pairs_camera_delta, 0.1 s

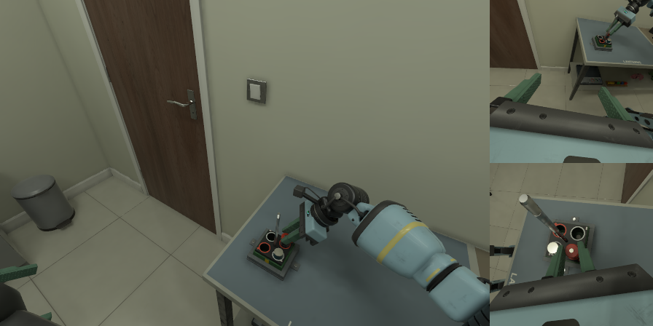R 119 207 646, -59 59 56, 20 -57 80, 24. L -379 236 408, 58 7 81, 71 44 -55, 110. Base. Camera 629, 0 -81 -58

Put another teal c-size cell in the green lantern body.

R: position x=+0 y=+7 z=+5 grip=-10 | base forward=+0 left=+0 turn_left=+0.0
